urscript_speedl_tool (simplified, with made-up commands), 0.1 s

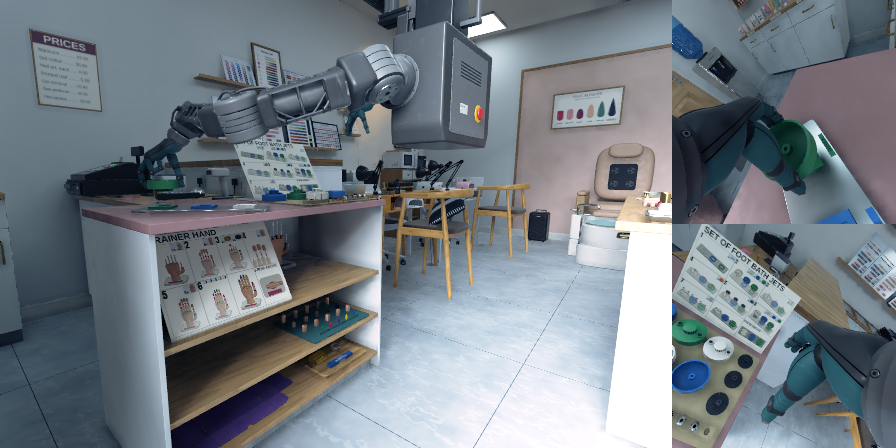R 96 -185 1611, 0 100 0, -76 0 65, 96, tips 15 -12 123, 21 106 124, 4 106 125, -13 107 122. L -533 31 1067, 1 100 -1, 100 -1 8, 85, tips 15 8 124, 24 -92 125, 6 -92 125, -10 -43 55. Base. Camera 916, 0 15 99, 100 0 0

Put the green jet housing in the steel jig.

right: speedl(in_tool([0.000, 0.000, 0.000, 0.00, 0.00, 0.00]), a=5)
right: rq_move(0)
right: set_thumb([0.000, 0.000, 0.000])
right: set_index([0.000, 0.000, 0.000])
right: set_middle([0.000, 0.000, 0.000])
right: set_ring([0.000, 0.000, 0.000])
left: speedl(in_tool([-0.013, -0.006, 0.060, 0.00, 0.00, 0.00]), a=5)
left: rq_move(67)
left: set_thumb([0.000, 0.000, 0.000])
left: set_index([0.000, 0.000, 0.000])
left: set_middle([0.000, 0.000, 0.000])
left: set_ring([0.000, 0.000, 0.000])
set_base([0.000, 0.000, 0.00])
